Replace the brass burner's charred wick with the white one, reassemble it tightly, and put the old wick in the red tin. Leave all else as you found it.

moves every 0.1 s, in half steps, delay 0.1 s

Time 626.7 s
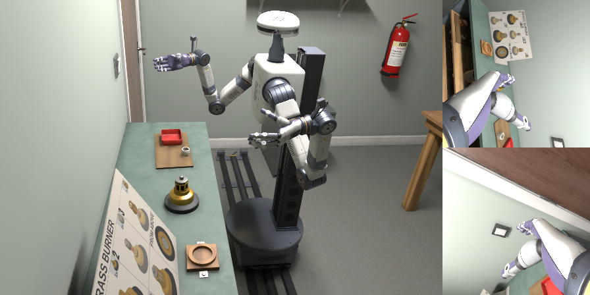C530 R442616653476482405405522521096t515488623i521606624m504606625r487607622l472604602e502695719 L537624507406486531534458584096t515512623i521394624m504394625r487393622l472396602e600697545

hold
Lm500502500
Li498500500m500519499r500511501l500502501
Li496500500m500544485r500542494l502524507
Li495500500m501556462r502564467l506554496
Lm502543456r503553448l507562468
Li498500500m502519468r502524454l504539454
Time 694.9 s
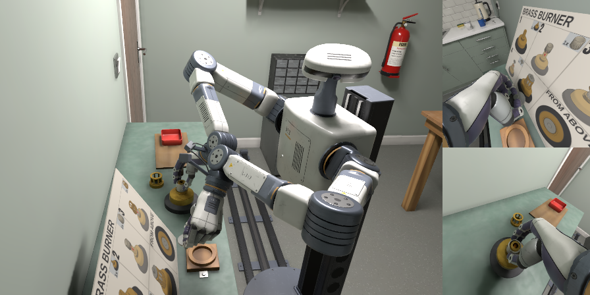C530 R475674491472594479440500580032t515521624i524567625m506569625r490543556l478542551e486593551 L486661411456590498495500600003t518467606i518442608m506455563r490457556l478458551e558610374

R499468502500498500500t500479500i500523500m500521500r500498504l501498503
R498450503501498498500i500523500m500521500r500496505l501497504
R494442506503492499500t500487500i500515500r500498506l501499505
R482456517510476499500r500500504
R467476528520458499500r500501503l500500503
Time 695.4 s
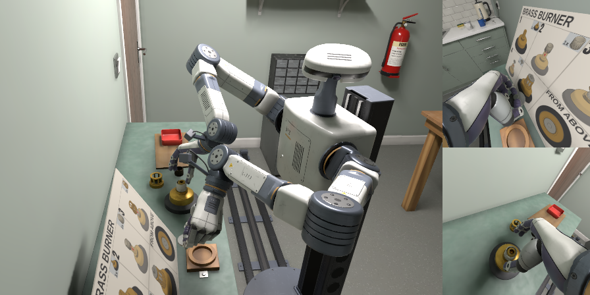C530 R474663492473594479435499576076t515501625i524592626m506592625r490540562l479539556e489589555 L486661410456590498495500600003t518467606i518442608m506455563r490457556l478458551e558610374

R456494538524446497500r500500502
R451504544524438497500m501501500r500500502l500500502
R450506546522434496500r500500502e517514600
R451506544522434493500e523518599
R452506543520436492500e524526598
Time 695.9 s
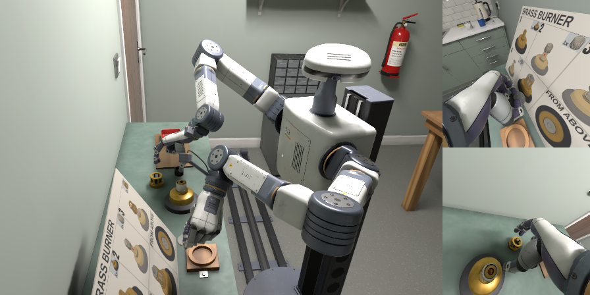C530 R463663503486598489406490531077t515500625i524593626m507593625r490541565l478539559e492590576 L486661411456590498495500600003t518467606i518442608m506455563r490457556l478458551e558610374

R452508543517436492500e526534592
R455516539513438492500e524544583
R461526534511446491500e513558567
R469542528510460492500e503556543
R481554518506474494500e497540522
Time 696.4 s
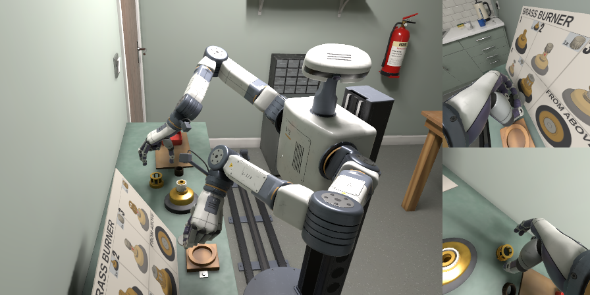C530 R452667514498600498403498477077t515500625i524593626m507593625r490541566l478539559e497600599 L486661411456590498495500600003t518467606i518442608m506455563r490457556l478458551e558611374

R490554508502484497500
R496542502
R499526502e495520504
hold
hold
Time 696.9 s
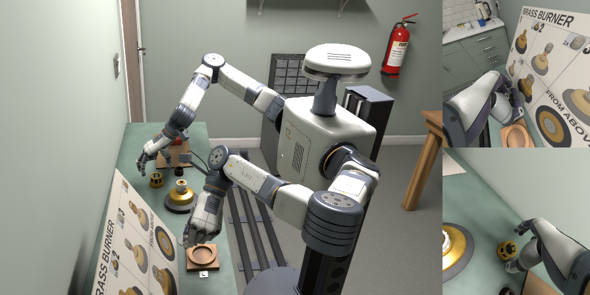C530 R450678516500600500405500468077t515500625i524593626m507593625r490541566l478539559e496608602 L486661411456590498495500600003t518467606i518442608m506455563r490457556l478458551e558610374

hold
R500512500t500503500i500497500m500495500
R499528502
R499544504t500504500m500495500
R501552503t500503500i500497500m500495500
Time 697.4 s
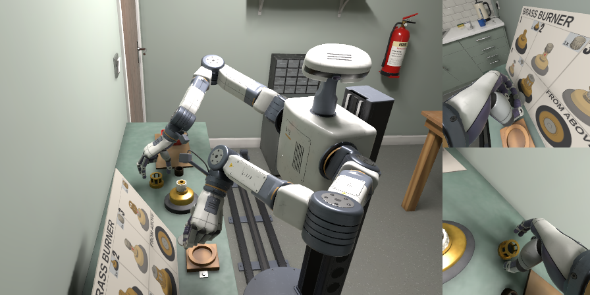C530 R450682516500600500405500468072t515503625i524590626m507589625r490541566l478539559e496610601 L486661410456590498495500600003t518467606i518442608m506455563r490457556l478458551e558610374

R500548500t500503500i500497500m500495500
R500536500t500503500i500497500m500495500e493532503
R500520500t500504500i500497500m500495500e497528505
Ri500497500m500495500
Rt500503500i500497500m500495500
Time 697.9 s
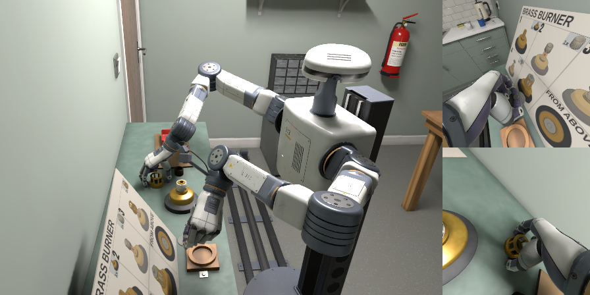C530 R450691516500600500405500468061t515507625i524586626m507582625r490541566l478539559e494616601 L486661411456590498495500600003t518467606i518442608m506455563r490457556l478458551e558611374

Rt500504500i500496500m500495500
Ri500496500m500495500
Rt500504500i500496500m500495500
Rt500504500i500496500m500495500
Rt500499500i500495500m500499500
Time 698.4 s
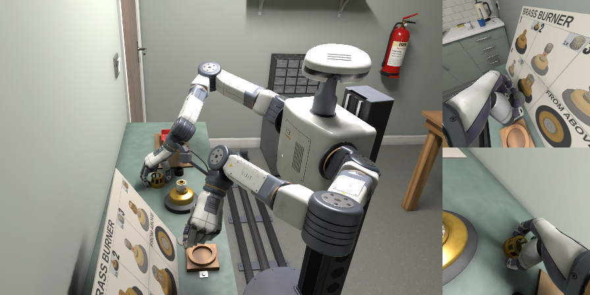C530 R450691516500600500405500468051t515512625i524581626m507575626r490541566l478539559e494617601 L486661410456590498495500600003t518467606i518442608m506455563r490457556l478458551e558611374

Ri500495500
Ri500494500
Ri500494500
R500498500i500494500
R500484500i500493500
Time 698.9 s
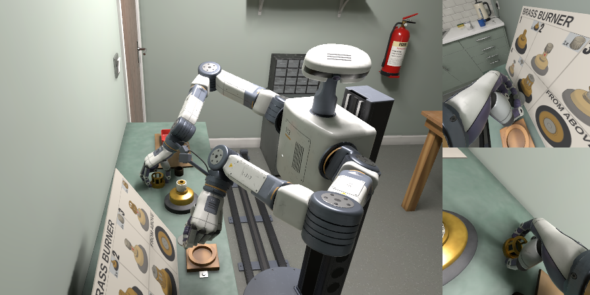C530 R450691516500600500405500468049t515510625i524573626m507575626r490541566l478539559e494617601 L486661410456590498495500600003t518467606i518442608m506455563r490457556l478458551e558611374

R500468500t501518498i499492498m499491498r500500499l501500499
R500446500t503537492i498485495m499483494r500500497l501500498
R501428498502498501500t505549484i497478492m499478491l501500497
R508418491502492501500i497476492m500482493r500500497
R518418483500486500500t505547483i497473491m500478491r500500497l500500498
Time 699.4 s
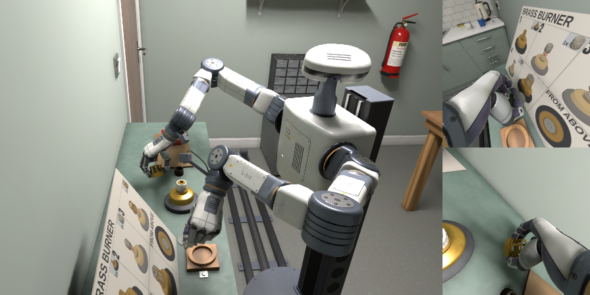C530 R450678516500600500406500467042t515514624i524571626m506571625r490541563l479540557e496613603 L486661411456590498495500600003t518467606i518442608m506455563r490457556l478458551e558611374

R531428472500478500500l500500498e510468499
R541444460500470500500m499477490r500500497l500500498e504470493
R555460446500458500500e499478487
R565474435500450500500m498476490r500501497l500501498e493482481
R571482430501444498500
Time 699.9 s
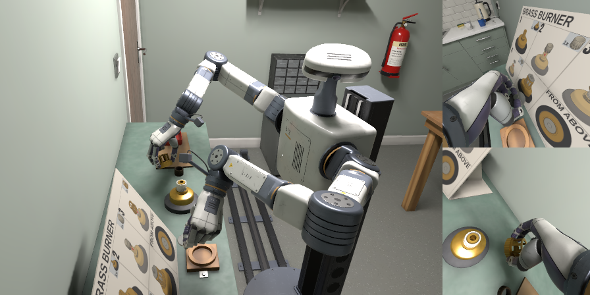C530 R461663505499600500419499442041t514515624i526571626m507572626r490540559l479540554e497605602 L486661411456590498495500600003t518467606i518442608m506455563r490457556l478458551e558610374

R571490430499444497500
R559508443498454499500t508546483r500501498l500501498
R539522463498470499500
R521530480498484499500
R507528493i495472490r499501499
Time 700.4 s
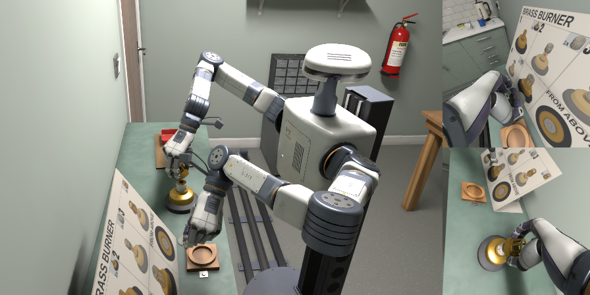C530 R475664491500600500447500415041t515515624i526571626m507572626r490542556l478541551e493604594 L486661410456590498495500600003t518467606i518442608m506455563r490457556l478458551e558610374

R503518499
R502510501
hold
hold
R499508502
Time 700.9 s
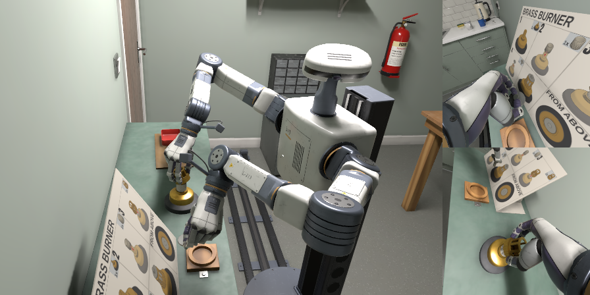C530 R476666490499600499448499414041t515515624i527571626m507572625r490543556l478541551e492605594 L486661411456590498495500600003t518467606i518442608m506455563r490457556l478458551e558610374

R496510499
R496514499
R496518499t508547483
R498512499
R500510500
